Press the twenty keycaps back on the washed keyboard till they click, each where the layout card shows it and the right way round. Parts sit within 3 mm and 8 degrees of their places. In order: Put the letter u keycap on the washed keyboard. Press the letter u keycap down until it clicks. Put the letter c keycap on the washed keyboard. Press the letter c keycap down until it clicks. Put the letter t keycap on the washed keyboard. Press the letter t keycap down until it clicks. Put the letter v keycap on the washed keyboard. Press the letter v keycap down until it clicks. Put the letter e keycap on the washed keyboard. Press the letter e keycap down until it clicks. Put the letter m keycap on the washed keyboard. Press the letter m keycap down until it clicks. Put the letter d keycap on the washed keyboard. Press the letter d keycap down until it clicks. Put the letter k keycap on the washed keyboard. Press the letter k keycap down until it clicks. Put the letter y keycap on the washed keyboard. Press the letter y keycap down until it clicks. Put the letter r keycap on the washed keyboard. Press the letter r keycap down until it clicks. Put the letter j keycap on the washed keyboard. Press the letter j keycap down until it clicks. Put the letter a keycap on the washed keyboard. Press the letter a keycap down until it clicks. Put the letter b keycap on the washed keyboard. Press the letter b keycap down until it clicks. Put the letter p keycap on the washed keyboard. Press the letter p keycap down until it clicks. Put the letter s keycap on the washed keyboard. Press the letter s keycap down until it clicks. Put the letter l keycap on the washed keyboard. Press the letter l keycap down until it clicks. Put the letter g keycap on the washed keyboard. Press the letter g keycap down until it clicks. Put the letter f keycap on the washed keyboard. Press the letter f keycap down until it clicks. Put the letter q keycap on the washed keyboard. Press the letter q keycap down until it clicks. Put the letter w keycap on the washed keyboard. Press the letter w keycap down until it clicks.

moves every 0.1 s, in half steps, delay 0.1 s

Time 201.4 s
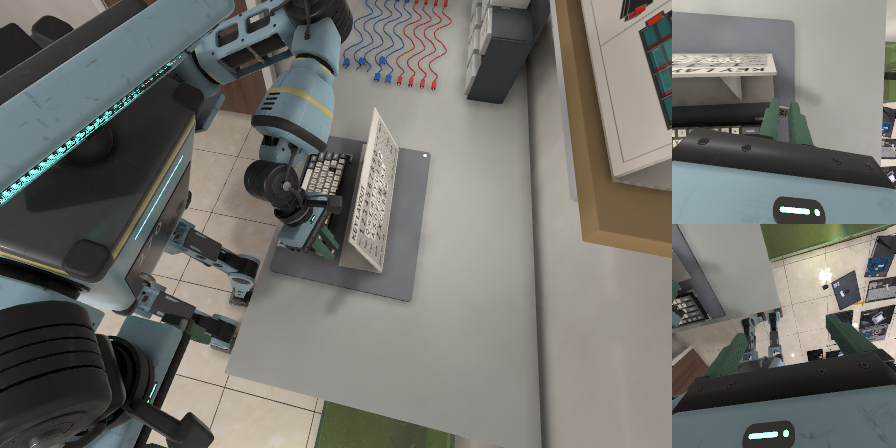C562 R451613254501600500476501403110e383558216 L493665326541587474447500415014e490588408

L489492604500560500500e449514669
L495502604501556499500
L499510596503550500500
L500514589501544501500
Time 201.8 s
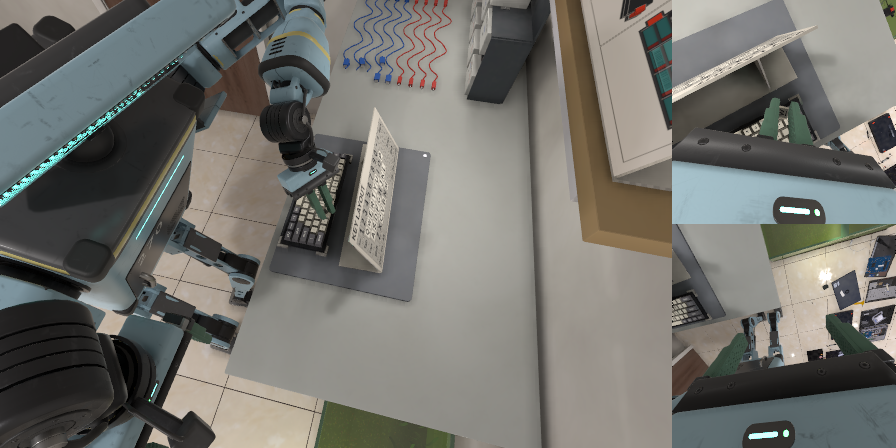C562 R451613254501600501476501403110e383558216 L491665347527587460417500444014e477594443

L503518583500542500500e426564605
L504520582501542499500e426574590
L504522582503544500500e427576577
L504524582503546500500e432568560
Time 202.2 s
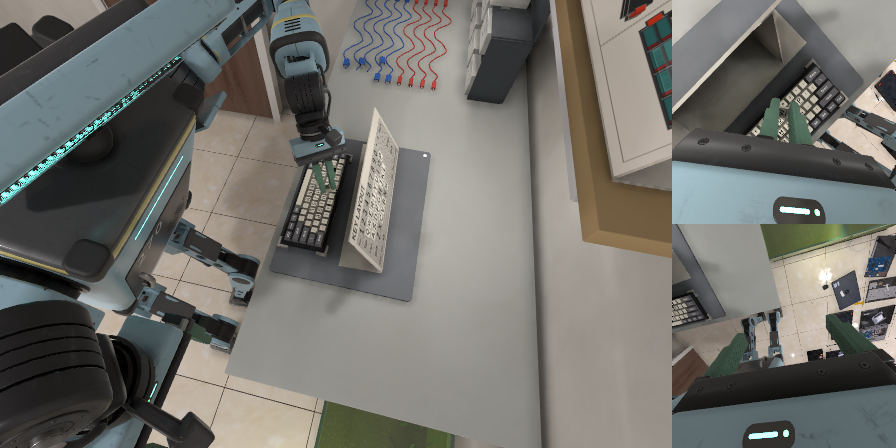C562 R451613254501600500476501403110e383558216 L491669365513587453404500472014e461609463

L505528583503548500500
L504528582501548499500
L503526571500544500500
L504526558500538500500
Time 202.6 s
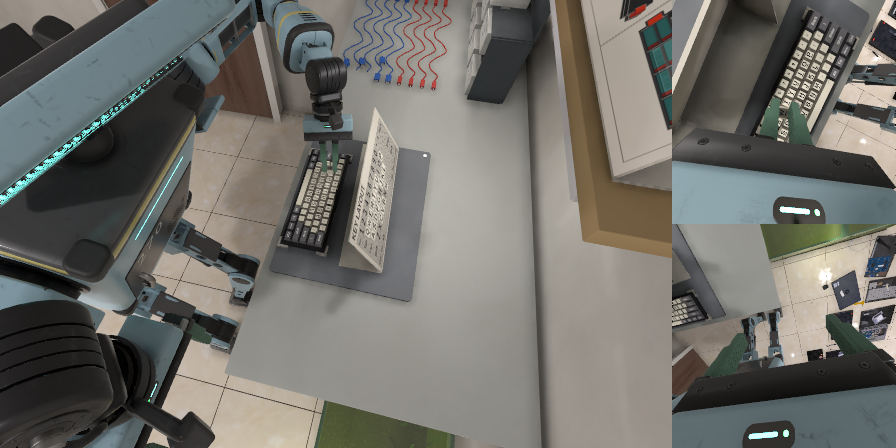C562 R451613254501600500476501403110e383558216 L492675382497587451400500506014e449618470

L503522538501530499500
L503518524501520499500
L502514513503512500500
L500510506
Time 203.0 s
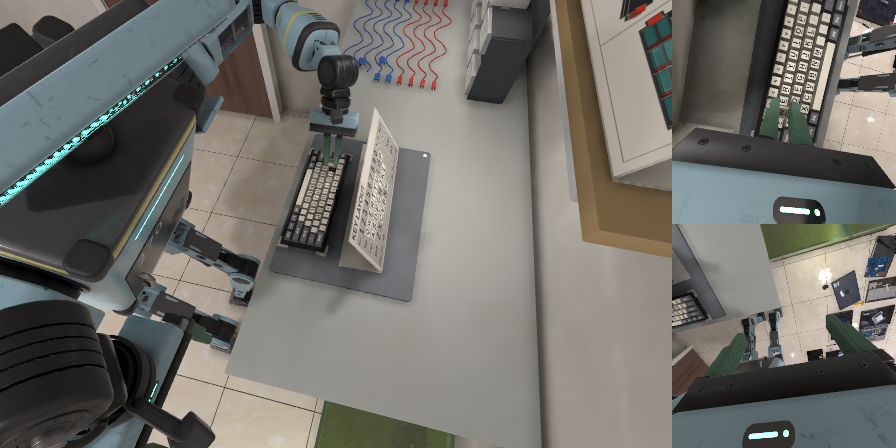C562 R451613254501600500476501403110e383558216 L493679388489587452402500522014e448619471

hold
L500502500
hold
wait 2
L500506500
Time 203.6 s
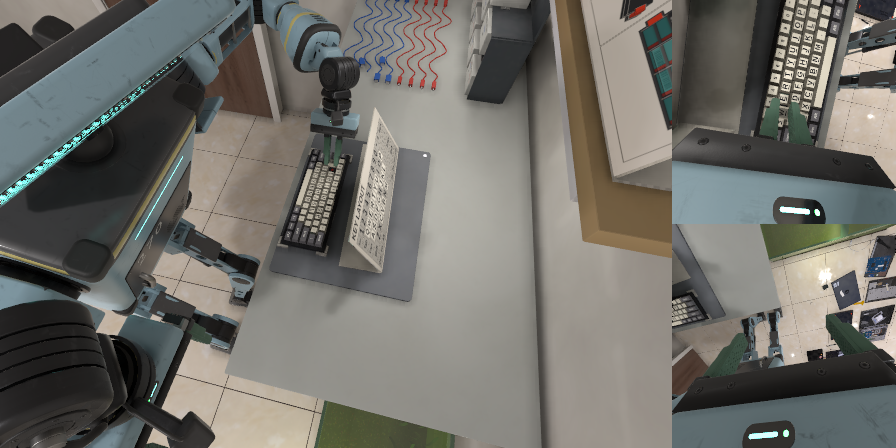C562 R451613254501600500476501403110e383558216 L492679388489588453403500523014e448619471

L500514497499502499500
L500518497
L499518499
L500516500
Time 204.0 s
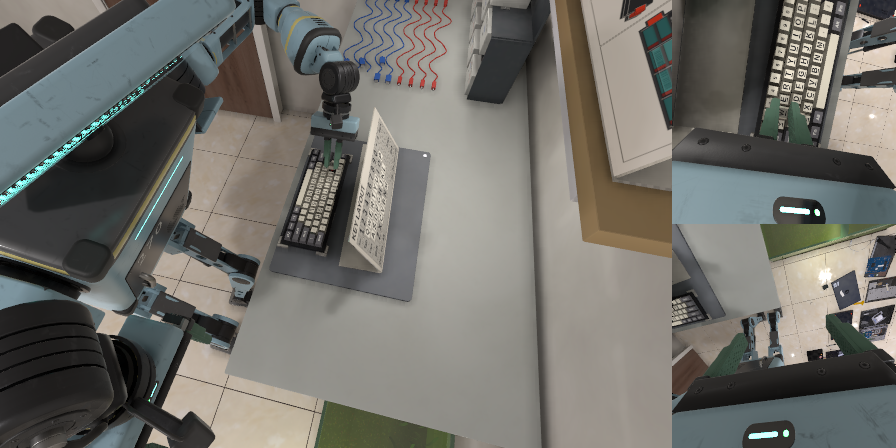C562 R451613254501600500476501403110e383558216 L492683388489587452403500523014e449619470

L500512500
hold
L500504500500500500510
L500502500500500500507
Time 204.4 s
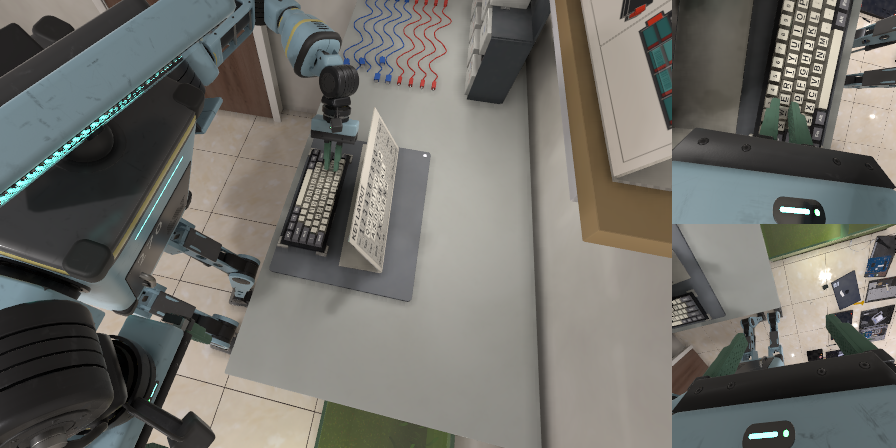C562 R451613254501600500476501403110e383558216 L492684388489587452403501523020e449619470

hold
hold
L500498500
L500494500
L500488500
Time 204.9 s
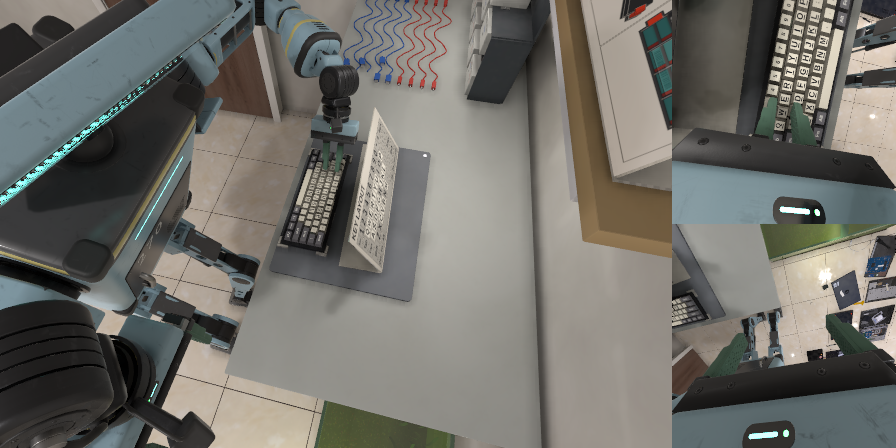C562 R451613254501600500476501403110e383558216 L492684388489587452403500523021e449619470

hold
L500496500
hold
hold
L500500500500500500479
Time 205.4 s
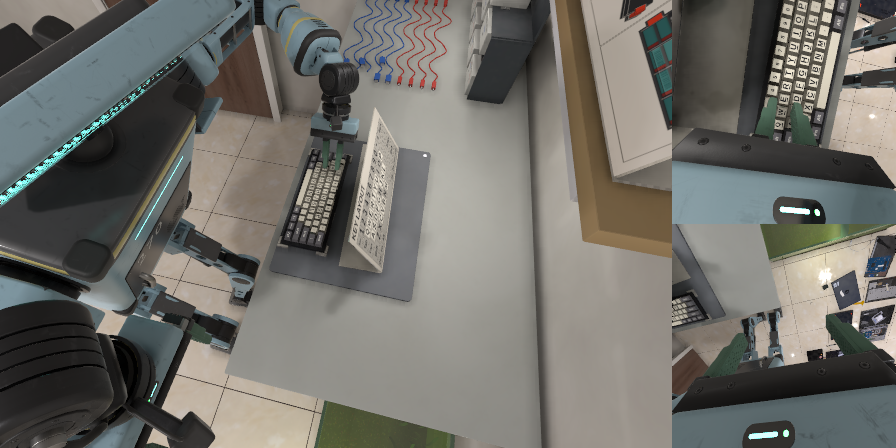C562 R451613254501600500476501403110e383558216 L492683388489587452403500523021e449619470

hold
hold
hold
hold
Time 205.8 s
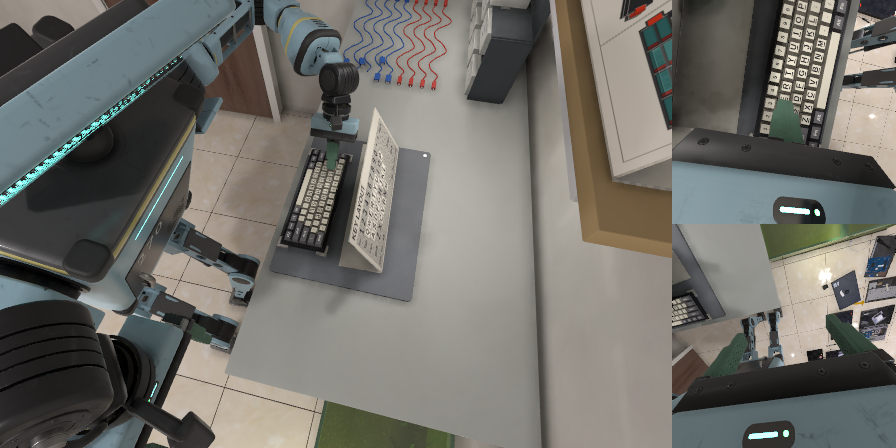C562 R451613254501600500476501403110e383558216 L492683388489587452403500523000e449619470

L500506500
L501514501
L501518501
L500516500
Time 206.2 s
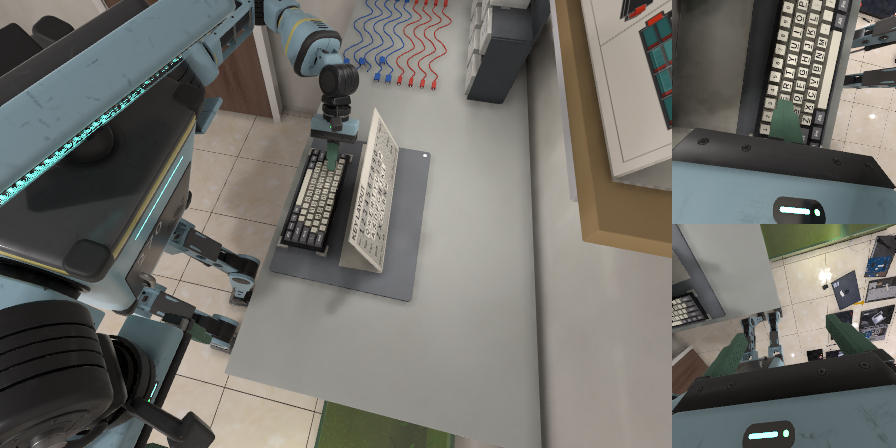C562 R451613254501600500476501403110e383558216 L492684388489587452403501523000e449619470

L500520500
L499522501
hold
hold
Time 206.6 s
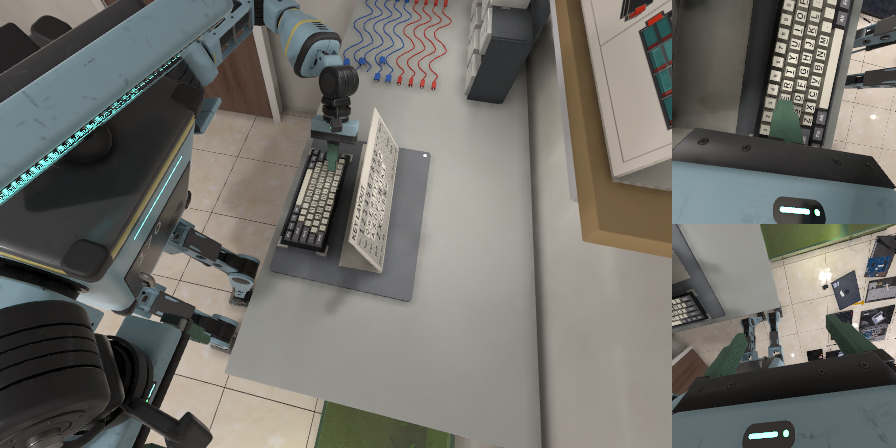C562 R451613254501600500476501403110e383558216 L492685388490587452403501523000e449619470

L499506501
L499490501501502501530
L496472507511502499500
L492456515524502495540
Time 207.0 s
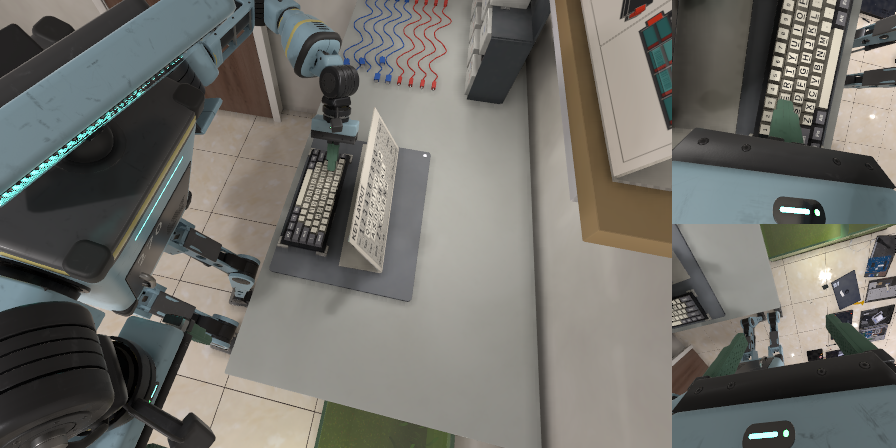C562 R451613254501600500476501403110e383558216 L492683388488587453403500524006e449619470

L487442529539500490540
L484428542550500486540
L484424545552500488540
L486430542548498489540e521464486
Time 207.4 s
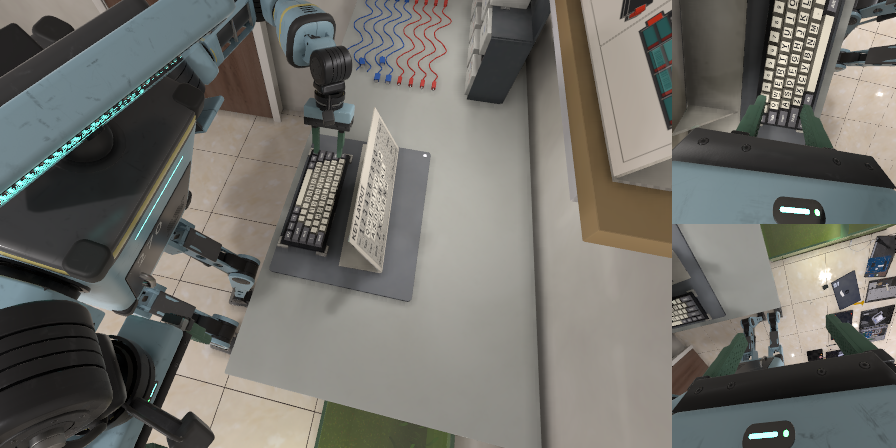C562 R451613254501600500476501403110e383558216 L489670395496598481403501525063e450615470

L490444532538500491540e521464486
L495458520528500493500e522468482
L498476509517500496500
L499488504508500500500
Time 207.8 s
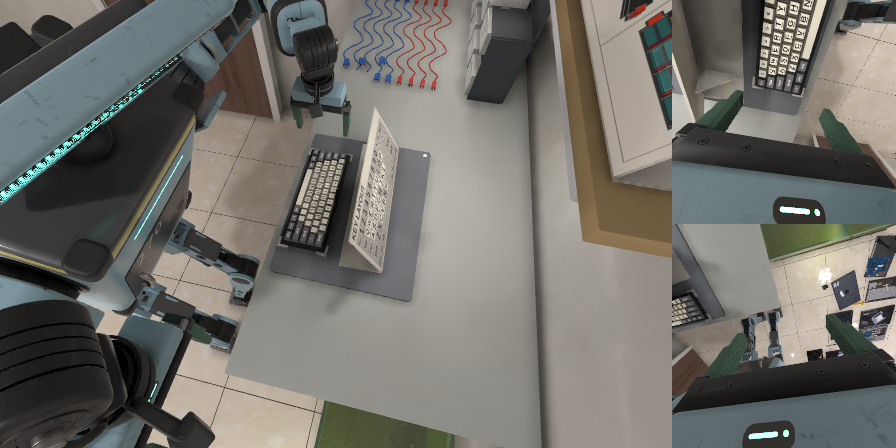C562 R451613254501600500476501403110e383558216 L488659401502600506403501524110e454609467

L499494501
hold
hold
hold
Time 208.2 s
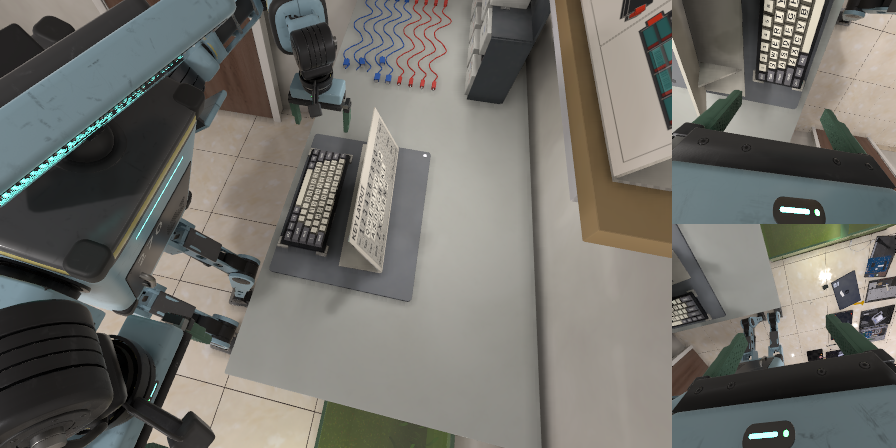C562 R451613254501600500476501403110e383558216 L488658401502600508403500524110e455608467

hold
hold
hold
hold
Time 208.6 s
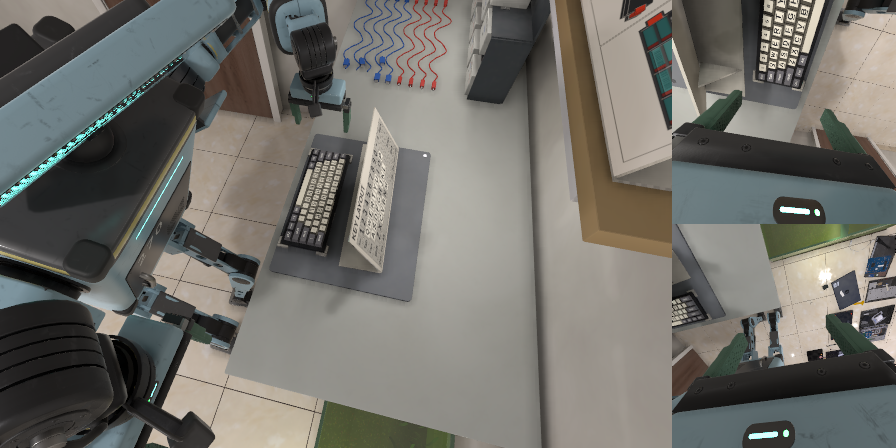C562 R451613254501600500476501403110e383558216 L488658401502600508403500524110e455608466

hold
hold
hold
hold
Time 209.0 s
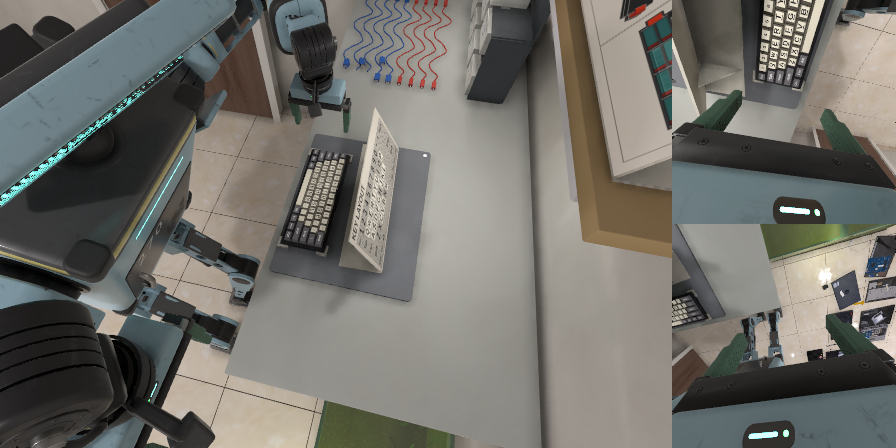C562 R451613254501600500476501403110e383558216 L488658401502600508403500524110e455608466

done
